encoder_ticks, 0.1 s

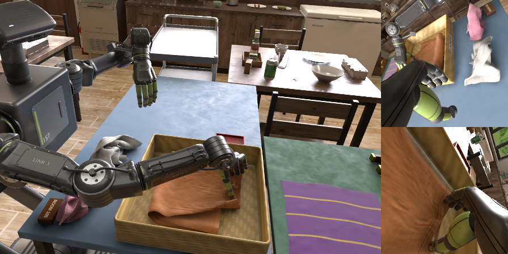R joints 83 9 -68 43 95 -62 -67, 672 -8 38, 34 2 -94, 4 100 3, 82, tips 15 -2 125, 21 95 126, 4 96 126, -13 96 122, -27 97 106. L joints 79 75 -44 129 117 -83 -7, 315 219 169, 0 1 -100, -41 91 1, 52, tips 15 -14 124, 21 -80 125, 4 -80 125, -12 -81 122, -28 -83 109. Torso joints 243. Base. Camera 625 -737 667, -11 85 -52, 99 16 5
2990,2153,1269,2538,3127,1337,1282,82,15,-2,125,21,95,126,4,96,126,-13,96,122,-27,97,106,2949,2903,1550,3513,3374,1107,1968,52,15,-14,124,21,-80,125,4,-80,125,-12,-81,122,-28,-83,109,243,0,0,2048

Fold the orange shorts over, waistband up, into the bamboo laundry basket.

2988,2152,1270,2536,3128,1338,1279,82,15,-2,125,21,95,126,4,95,126,-13,96,122,-28,96,106,2950,2903,1550,3513,3374,1107,1968,52,15,-13,124,21,-80,125,4,-80,125,-12,-82,122,-28,-83,109,243,0,0,2048
